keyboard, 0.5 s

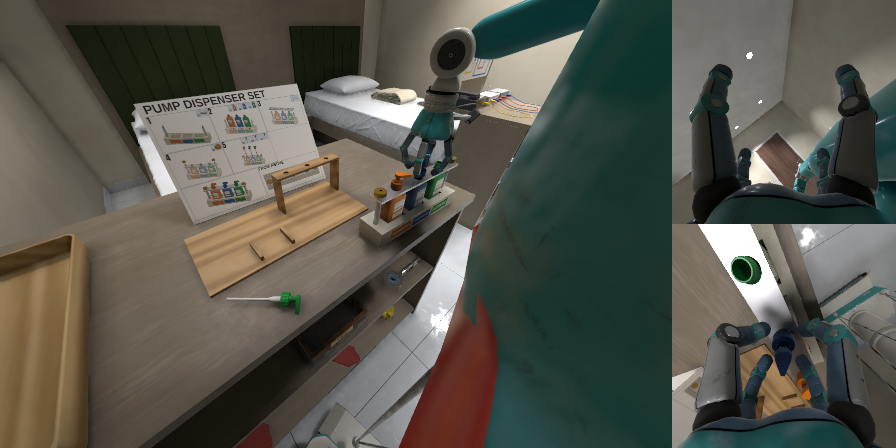R 201 248 483, 0 100 1, -54 1 -84, 44, tips 0 -29 123, 29 0 123, 0 29 123, -28 0 123. L -185 -281 -72, 81 -57 -12, -3 17 -98, 126, tips 0 73 123, 73 0 123, 0 -73 123, -73 0 123. Base. Head -52 41. Camera 1178, 0 66 75, 100 0 0

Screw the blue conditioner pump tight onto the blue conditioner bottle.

R> a1 f7 x36 thumb 0 11 0 index -13 0 0 middle 0 -16 0 ring 15 0 0
